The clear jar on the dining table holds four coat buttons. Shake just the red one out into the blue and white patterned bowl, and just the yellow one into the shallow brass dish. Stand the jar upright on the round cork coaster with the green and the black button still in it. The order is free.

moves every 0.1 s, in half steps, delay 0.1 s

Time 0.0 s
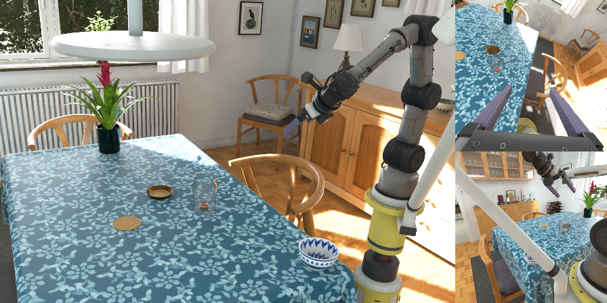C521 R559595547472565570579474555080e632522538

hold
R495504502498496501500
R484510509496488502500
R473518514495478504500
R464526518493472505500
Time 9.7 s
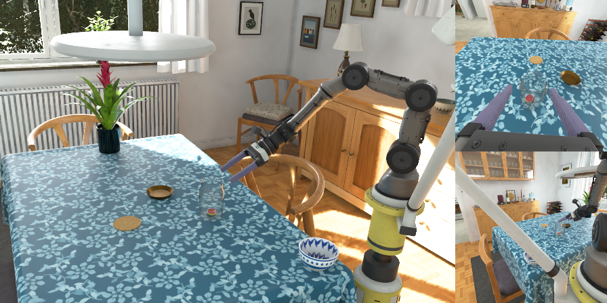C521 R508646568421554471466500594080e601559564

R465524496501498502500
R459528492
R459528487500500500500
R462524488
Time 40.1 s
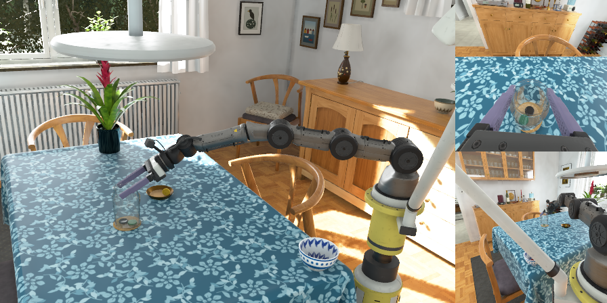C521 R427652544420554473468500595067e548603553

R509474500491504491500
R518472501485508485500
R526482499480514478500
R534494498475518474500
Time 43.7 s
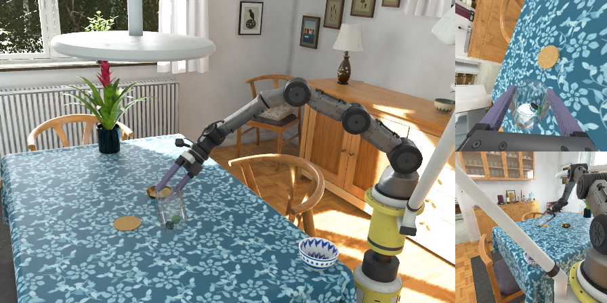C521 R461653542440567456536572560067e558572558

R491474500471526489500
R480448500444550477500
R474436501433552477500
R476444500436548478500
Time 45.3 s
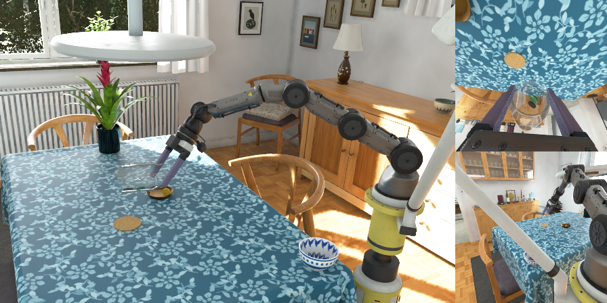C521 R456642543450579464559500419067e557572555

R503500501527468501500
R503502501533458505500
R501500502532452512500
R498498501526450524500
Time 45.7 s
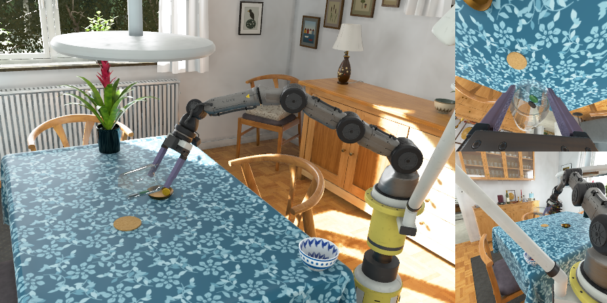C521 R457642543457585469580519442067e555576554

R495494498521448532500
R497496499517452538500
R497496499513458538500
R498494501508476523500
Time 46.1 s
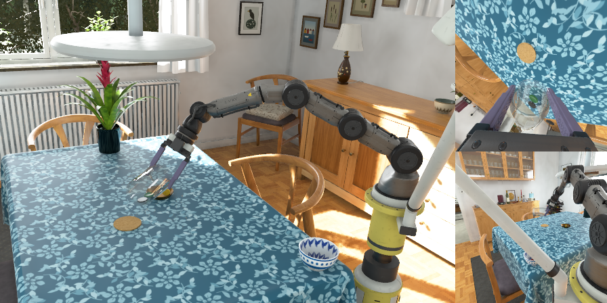C521 R456642543448577463585547477066e558571556

R497496499503492507500
R499498498
hold
R500498500497498503500
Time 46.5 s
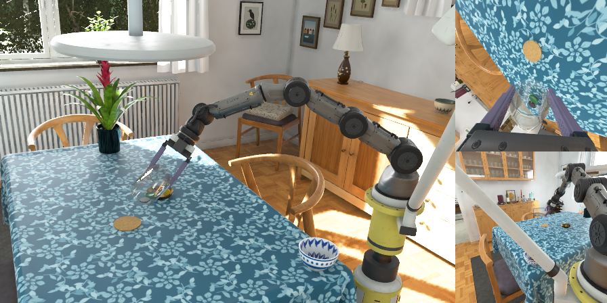C521 R456641542447576463585550481066e558571556

R497496497500488520500
R491494495504478538500
R489492496507476545500
R488490499507478545500
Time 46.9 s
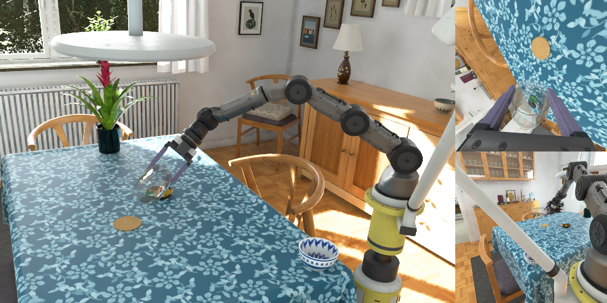C521 R455641542436564457573568493066e559569558

R488488499505482546500
R488488499503486547500
R488488499501490548500
R488484499500492555500
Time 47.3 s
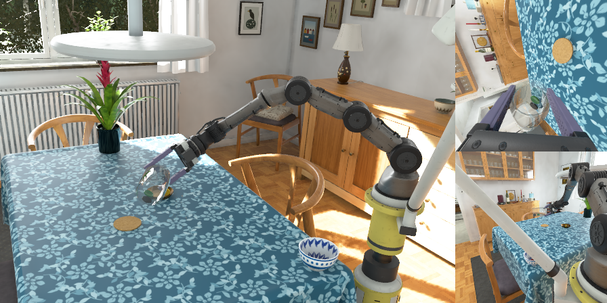C521 R452639541423541450545589502066e559572560

R487484499501496561500
R486482502501500567500
R486480502503504575500
R489478505506510583500
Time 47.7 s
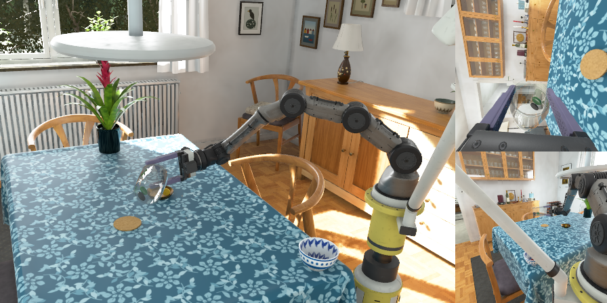C521 R449635541413499450497600504066e556586562

R491478504509516584500
R493480503507518569500
R499490503504510538500
R496496500508502499500
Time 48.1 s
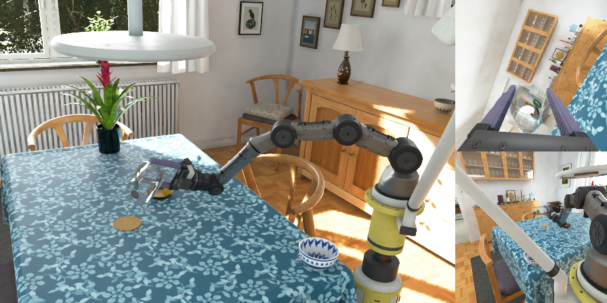C521 R448632542418461458452587512065e552607559

R479506496524500456500
R472512495536498434500
R476514500539498435500
R481516502538498442500
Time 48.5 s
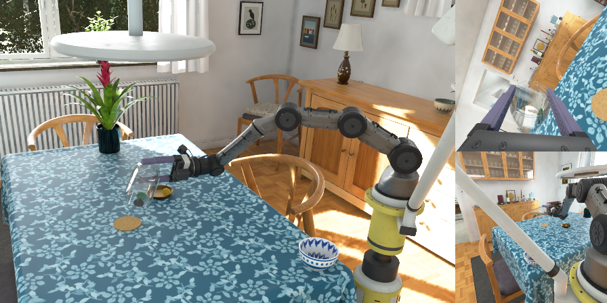C521 R443634541412506453488593535065e555586560

R490510502540496456500
R498506505542492471500
R503506503541488480500
R503506501541488484500
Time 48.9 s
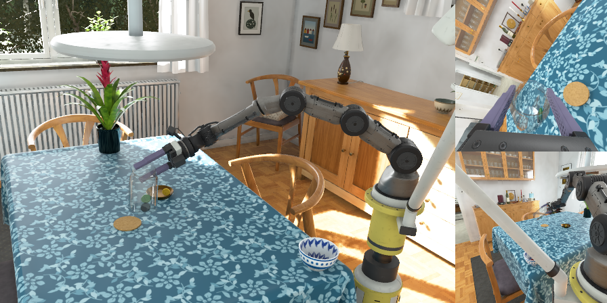C521 R442636542421543457508577563065e556577558

R503506501528492490500
R501502502
hold
hold
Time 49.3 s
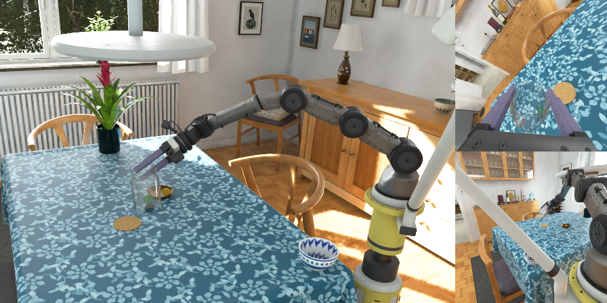C521 R442637542424552460508568573065e556576557

R500500500534476518500
R500500500569452537500
R499498498578444544500
R499496498577446545500
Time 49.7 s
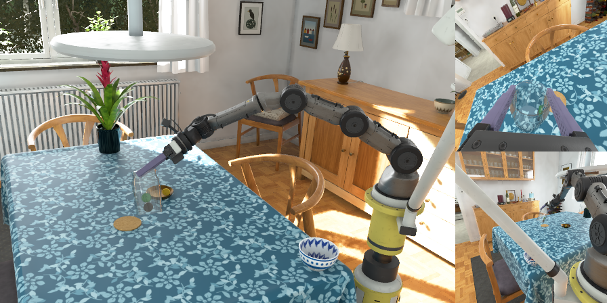C521 R442637542424552460474531591065e556577557

R500498500577446545500
R500498500578446544500
R501498502580446543500
R500498500580446543500
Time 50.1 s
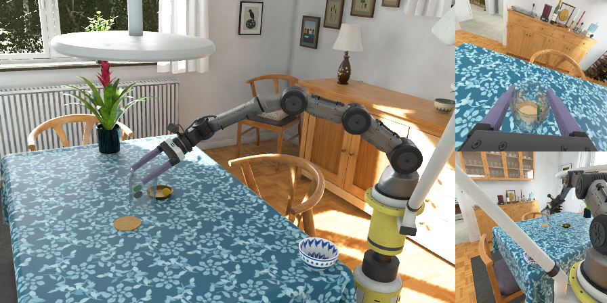C521 R442637542423549460440464571065e557578557

R502500499580446543500
R502500499576452539500
R501496502548470525500
R500498500513492505500
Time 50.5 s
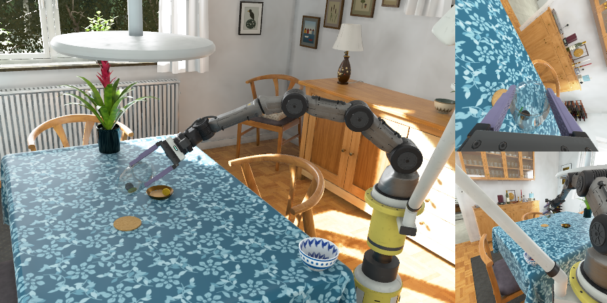C521 R442637542423549459440423521065e557580557

R501500502475516487500
R500500500447534473500
R498500501438542468500
R498498501435542467500
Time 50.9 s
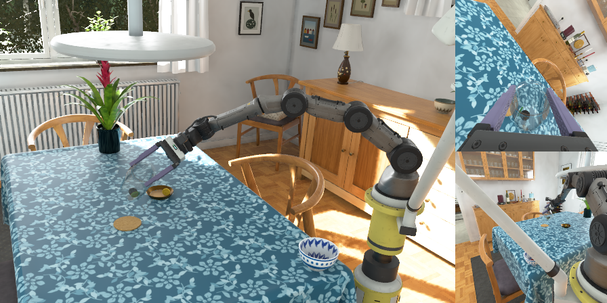C521 R442637542423550459436447555065e557579557

R500498500435542467500
R500498500435542467500
R499498498435542467500
R498498501435542467500
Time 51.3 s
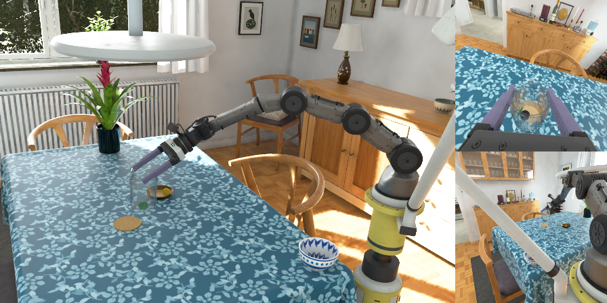C521 R442637542423549459452499588065e556578557

R498498501434542466500
R501500502440540468500
R501498502463526481500
R500498500491506495500
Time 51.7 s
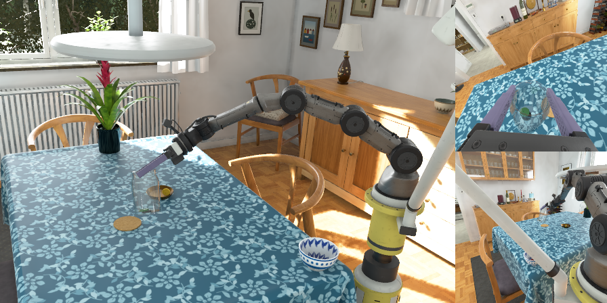C521 R442637542423549460481543588065e556577557

R499498498520486511500
R500498500542472521500
R500498500551468526500
R500498500549468527500
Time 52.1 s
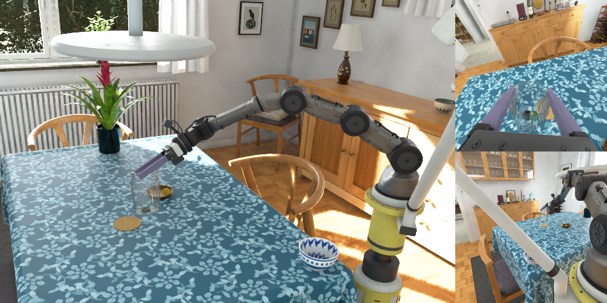C521 R442637542423549460462515591065e556577557

R502500499530480518500
hold
hold
R500498500
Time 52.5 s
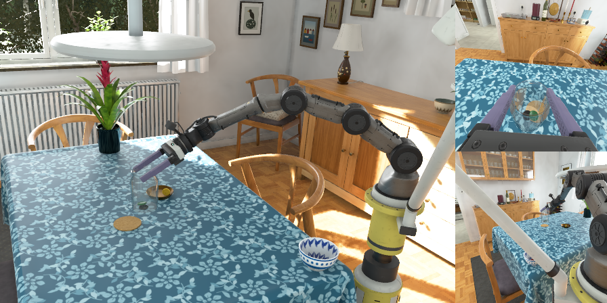C521 R442637542423549459454500589065e556578557

R498500501
R487512501500502500500
R476526504500506500500
R455536507500510500500
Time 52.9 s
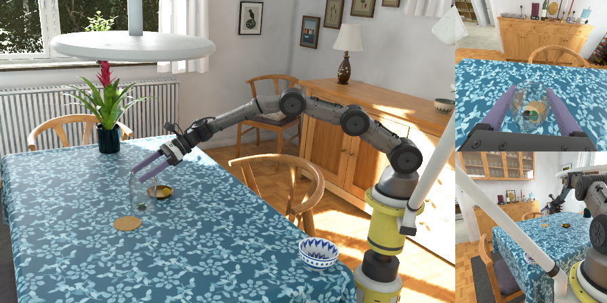C521 R439640543422549461455500589065e555581557

R439538510500514500500
R444542507500514500500
R457540506500512500500
R476530504
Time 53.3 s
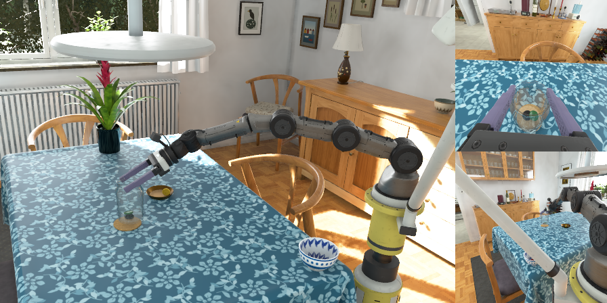C521 R428649544419550468464500593065e549600555

R492518501
R498508501
R500506500
R500504500502500499500
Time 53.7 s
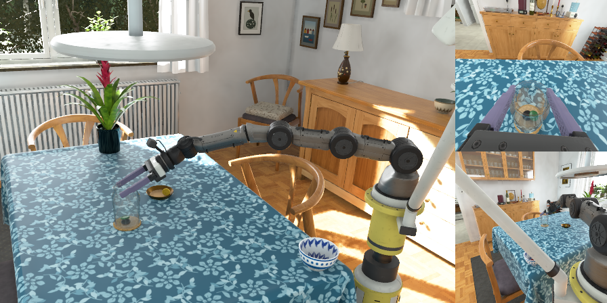C521 R427652544419549469465500593065e548605555

hold
hold
R501504502502500499515
hold
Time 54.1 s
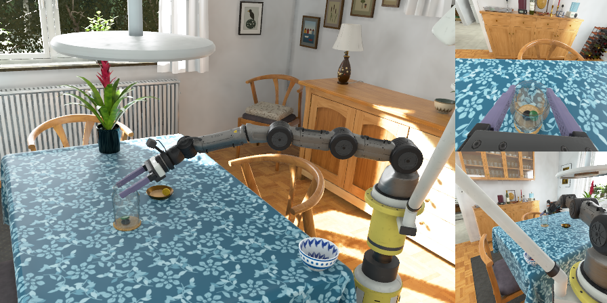C521 R427652544419550469465500593075e548605555

R500502500
hold
hold
hold
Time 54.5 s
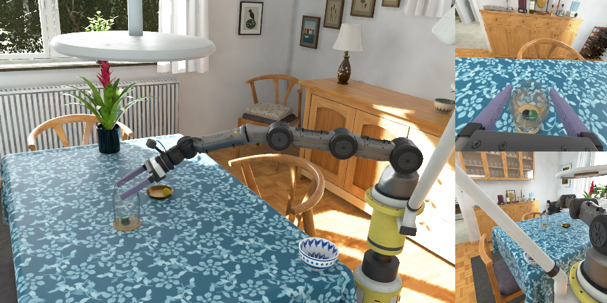C521 R427652544419550470465499593080e548605555

R507490501498500501500
R518478505
R532462512
R547454517
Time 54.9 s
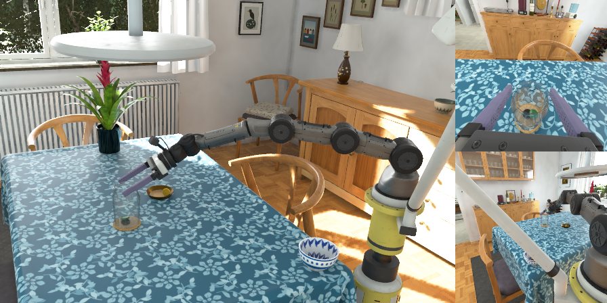C521 R430648546419549469465500594080e550594556

R558440522
R565434524
R557442521
R543458514
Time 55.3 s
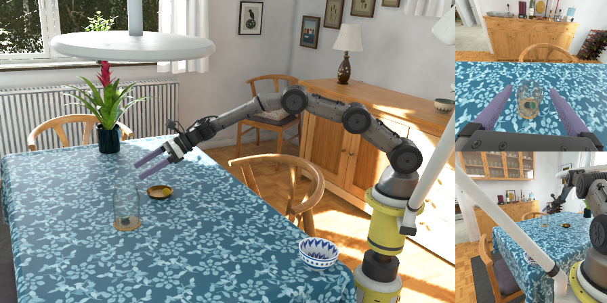C521 R443635551418549470465500594080e559573558

R526476508
R513486505
hold
hold
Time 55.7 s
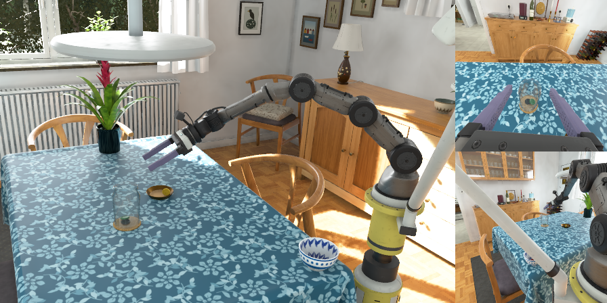C521 R447631552419549469465500594080e562568559

hold
hold
hold
hold
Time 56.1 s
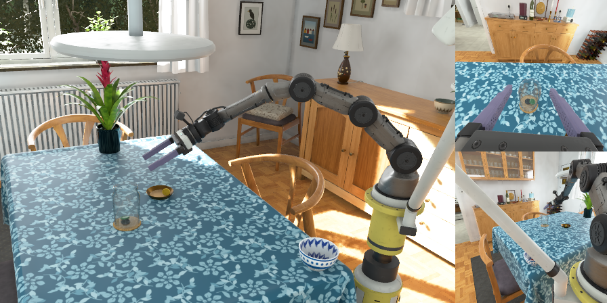C521 R447631552419550469465500594080e562568559

hold
hold
hold
hold
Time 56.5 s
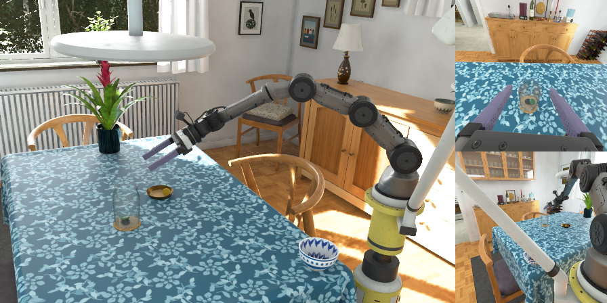C521 R447631552419550469465500593080e562568559

hold
hold
hold
hold
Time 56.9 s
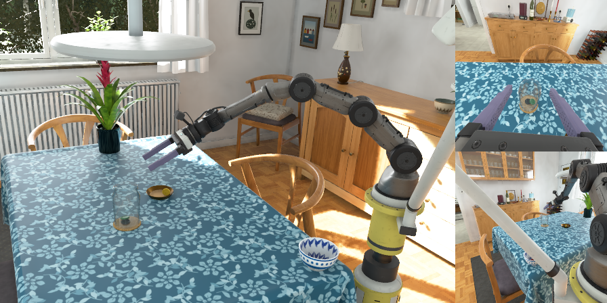C521 R447631552419550469465500593080e562568559

hold
hold
hold
hold
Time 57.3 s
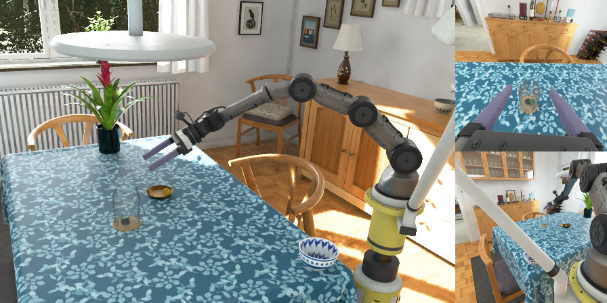C521 R447631552419550469465500593080e562568559

done
